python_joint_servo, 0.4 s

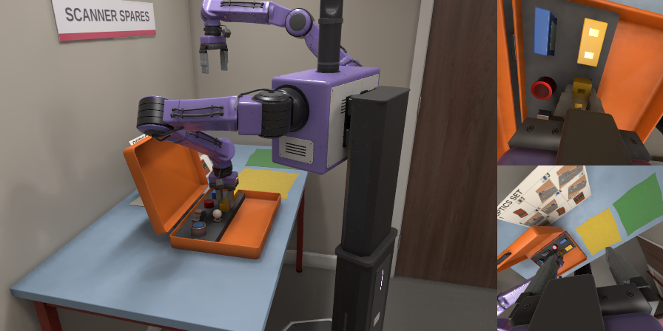R joints 141 -8 21 47 31 -115 59, 582 -83 1295, 0 0 -100, 0 -100 0, 94. L joints 93 38 53 119 -92 -63 39, 374 108 852, 4 -9 -99, -91 -42 0, 29. Torso joints 830. Base. Camera -454 955 1453, 60 -71 -36, -77 -64 -2
right.servo_j([2.467, -0.135, 0.367, 0.825, 0.542, -2.012, 1.029])
right.gripper.move(0.094)
left.servo_j([1.618, 0.663, 0.932, 2.082, -1.614, -1.094, 0.677])
left.gripper.move(0.029)
torso.move(0.830)
base.move(0.000, 0.000, 0.000)

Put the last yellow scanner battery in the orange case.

right.servo_j([2.469, -0.135, 0.367, 0.827, 0.541, -2.011, 1.029])
left.servo_j([1.615, 0.660, 0.928, 2.078, -1.621, -1.088, 0.678])
left.gripper.move(0.019)
